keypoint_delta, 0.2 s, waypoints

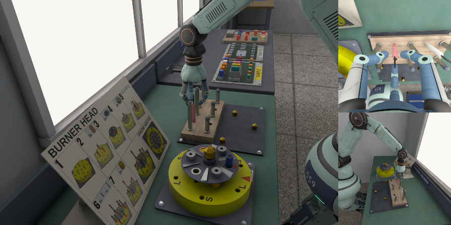R 70 466 865, 0 100 0, 77 0 64, 32, tips 0 -24 146, 21 12 147, -21 12 147. Base. Camera 1448, -3 51 86, 100 5 0

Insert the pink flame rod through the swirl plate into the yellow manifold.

R500520500497500497503500503i500500500m500500500 B500500500
